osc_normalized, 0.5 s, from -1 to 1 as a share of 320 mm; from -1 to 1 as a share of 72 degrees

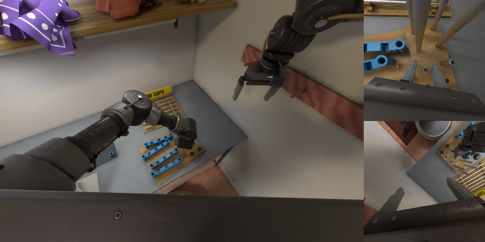R 495 -255 441, 0 0 -100, 0 100 0, 110. L 502 11 59, 49 9 -87, 18 -98 0, 37. Base. Head 1 54. Camera 144 2 776, 57 1 -82, 2 -100 0

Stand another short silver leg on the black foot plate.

[0.000, 0.000, 0.000, 0.000, 0.000, 0.000, -1.00, -0.002, 0.002, -0.001, 0.000, 0.000, 0.000, 0.95, 0.000, 0.000, 0.000, 0.000, 0.000]
